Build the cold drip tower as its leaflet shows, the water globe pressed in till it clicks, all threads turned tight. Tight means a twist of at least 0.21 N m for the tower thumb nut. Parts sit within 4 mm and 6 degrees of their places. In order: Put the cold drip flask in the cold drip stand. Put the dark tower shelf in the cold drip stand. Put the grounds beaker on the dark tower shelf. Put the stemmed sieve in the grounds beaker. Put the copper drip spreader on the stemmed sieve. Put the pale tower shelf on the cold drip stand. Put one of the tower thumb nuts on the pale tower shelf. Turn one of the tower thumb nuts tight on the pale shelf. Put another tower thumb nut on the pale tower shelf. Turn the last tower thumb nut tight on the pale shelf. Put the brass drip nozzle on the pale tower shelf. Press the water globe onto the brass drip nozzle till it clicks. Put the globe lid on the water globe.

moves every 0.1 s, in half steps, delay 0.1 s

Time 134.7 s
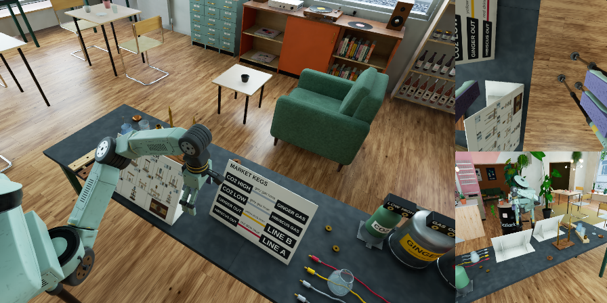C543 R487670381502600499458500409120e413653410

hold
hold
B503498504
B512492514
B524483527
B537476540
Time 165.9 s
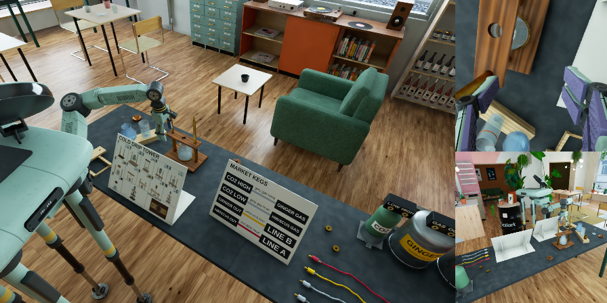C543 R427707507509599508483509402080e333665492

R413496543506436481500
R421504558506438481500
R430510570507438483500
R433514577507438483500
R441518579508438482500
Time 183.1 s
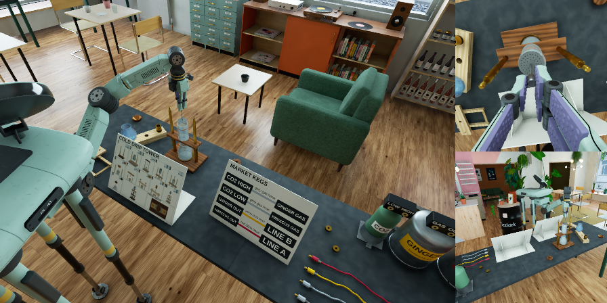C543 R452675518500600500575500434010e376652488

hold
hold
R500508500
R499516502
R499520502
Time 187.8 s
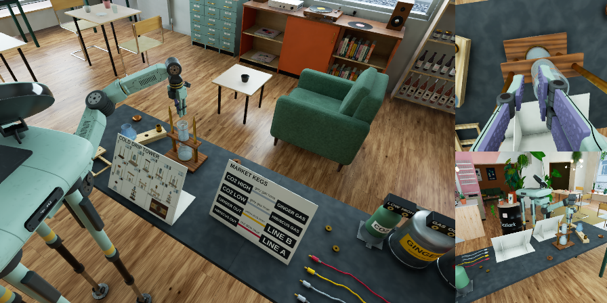C543 R447691533506600501580496440026e367661494

R438530593513484498540
R431536585514484496540
R428540578514484496534
R426544573514484496500
R423548571513482498500
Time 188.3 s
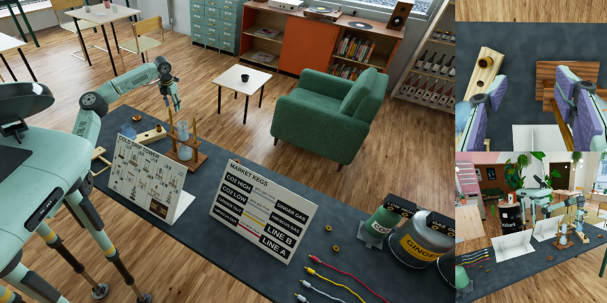C543 R430699556508599513588499452071e354665496

R419550569513482498500
R421552566514484496500
R420552563514484496500
R417556561514484496500
R418556559514484496500
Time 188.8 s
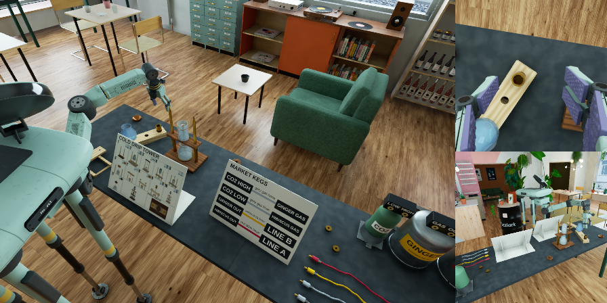C543 R409713573507596525594502466082e339672496

R420558556513484498500
R418558555513484498500
R418560555513484498500
R417560552514484496500
R417562552514484496500
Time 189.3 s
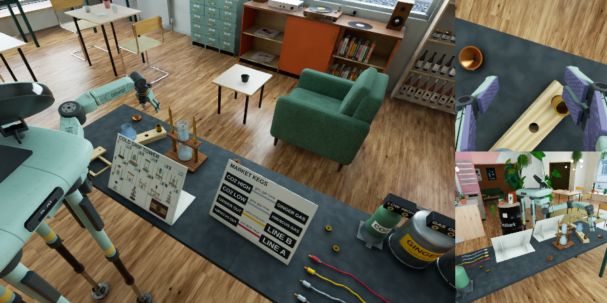C543 R388728587505593537598502480082e327680494

R417562549514482496500
R419562548513484498500
R421562545513484498500
R426556541511486497500
R437550533511488497500
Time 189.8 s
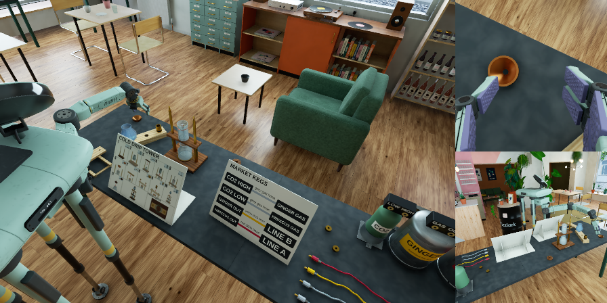C543 R366745600501588547600501495082e319690493

R454536524508490498500
R468526516505492499500
R486512508
R496504502502500501500
hold
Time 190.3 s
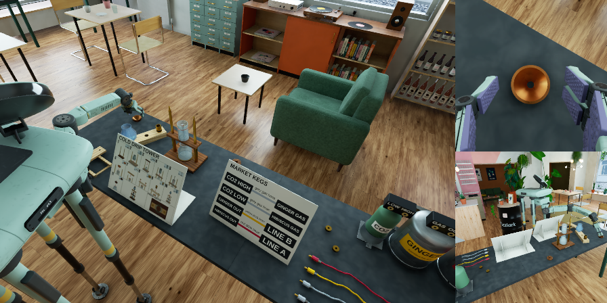C543 R357752604499586551600500502082e317694492

hold
R500510500
R498522499
R498532499
R500534500500500500460
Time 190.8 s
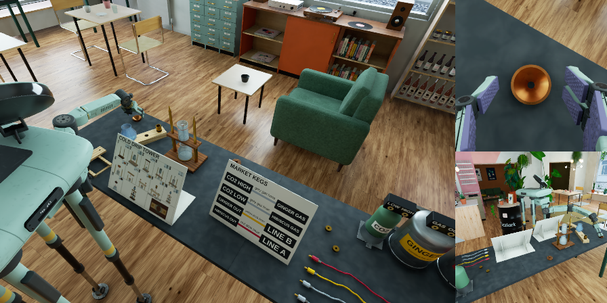C543 R357755604499586552600500501082e317695492

R501528498500500500460
R501520498500500500460
R500510500500500500460
R500504500500500500460
R500500500500500500460
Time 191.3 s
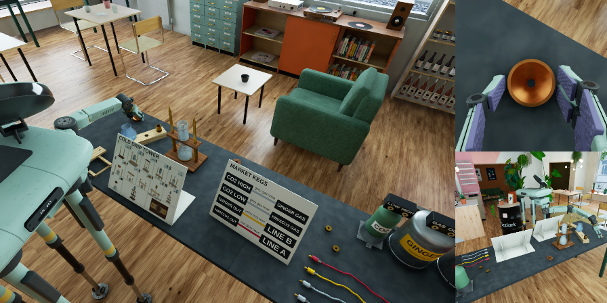C543 R357760604499586551600500501059e317698492

R500500500500500500490
R500500500500500500490
R500500500500500500490
hold
hold
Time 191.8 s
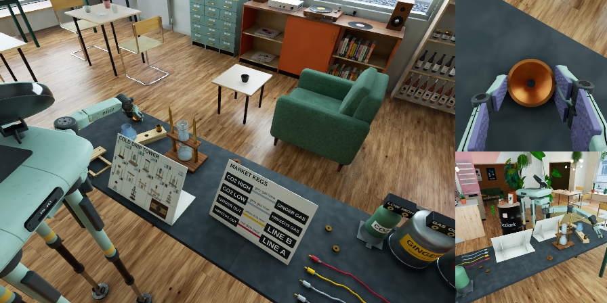C543 R357760604499586552600500501058e317698492

R501484498
R504466493
R513448473500504500500
R523440448500510500500
R531434430500514500500
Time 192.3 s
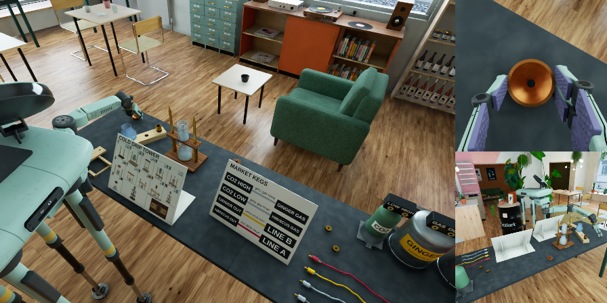C543 R359753600500586552600500499058e313692489

R536432424498514499500
R541432420497514501500
R544434419497516501500e472464472
R544436419498516499500
R544436419498514499500
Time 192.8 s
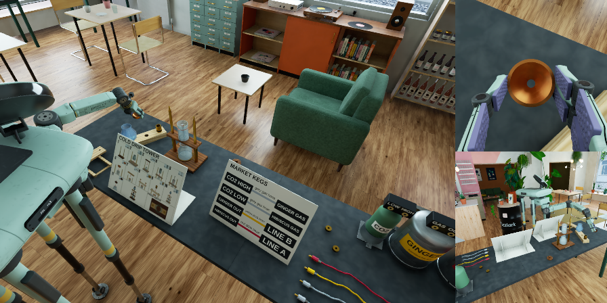C543 R369735580507586551599501486058e304682481

R548436417498514499500
R549438418497516501500
R550440420498516499500
R554440418500514500500
R554442418500514500500
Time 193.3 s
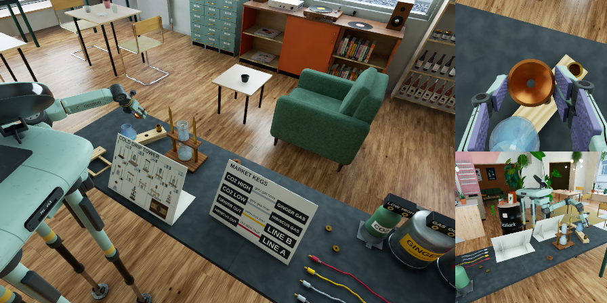C543 R382719559514585550596500473058e301672475

R556442419497516501500
R560442419498516499500e509496505
R561446422498514499500e513506514
R563448421498514499500
R565448422499516502500e527486518
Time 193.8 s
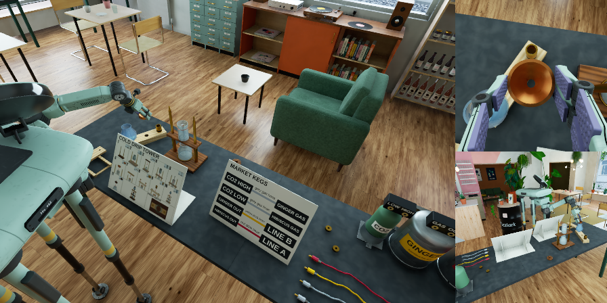C543 R397705539520586548592500461058e303667475

R570448422500516500500e537496528
R571454428498514499500e541490528
R577454429498516499500e554492535
R583458432500516500500e566496542
R589464440500514500500e577492542
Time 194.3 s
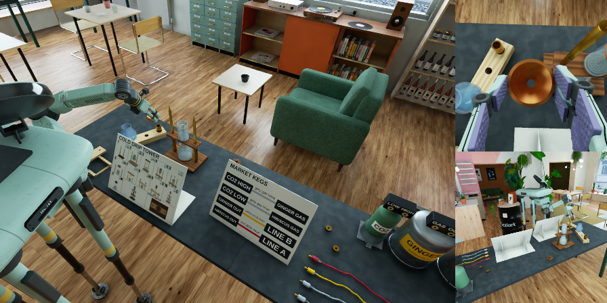C543 R415692519526586544586500449058e315665483

R595472451500514500500e589500546
R604484467500516500500e599502545
R606500487500514500500e593498535
R594514510500514500500e576502525
R576520525501512498500
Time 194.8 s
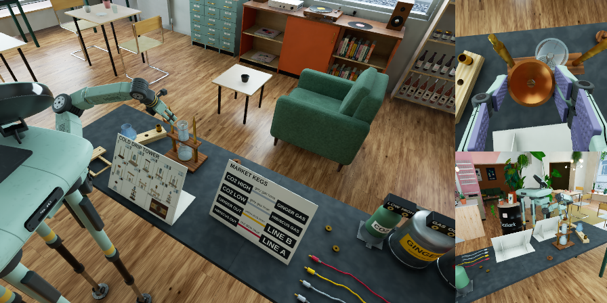C543 R441688511530586540579501439058e339664493

R550520529501508498500
R530516524501506498500
R513510514
R503504506
hold
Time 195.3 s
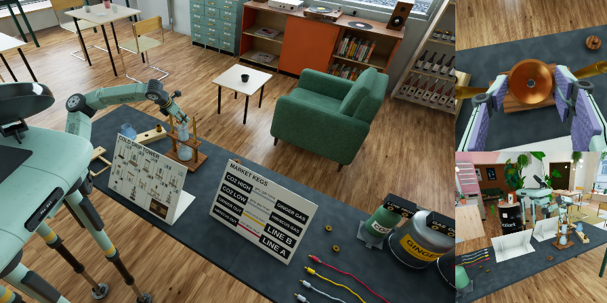C543 R451692516533586539575501434058e344667495

hold
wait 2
R500506500
R500514500
R500516500
R500514500
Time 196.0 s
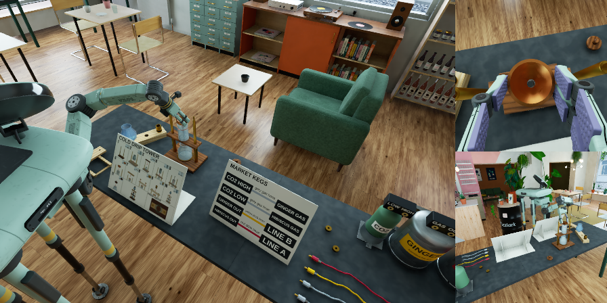C543 R451694516533586539575501434058e344668495

R500512500
R500512500
hold
hold
hold
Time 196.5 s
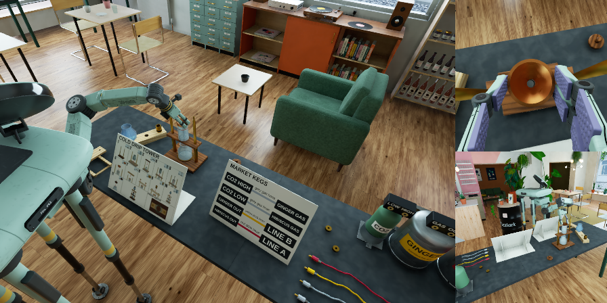C543 R451697516533586539575501434058e343669496

hold
R500500500500500500516
hold
hold
hold
hold
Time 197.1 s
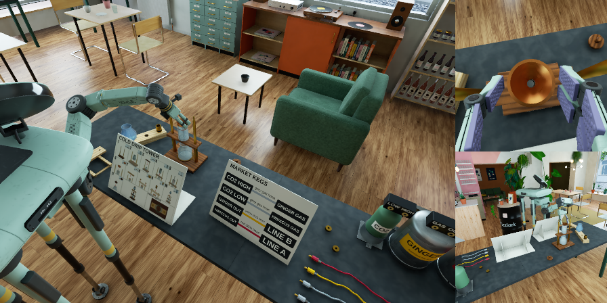C543 R451696516533586539575501434074e343669496

hold
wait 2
R496484495
R490468490
R473460475497500501500
R454462464496500502500
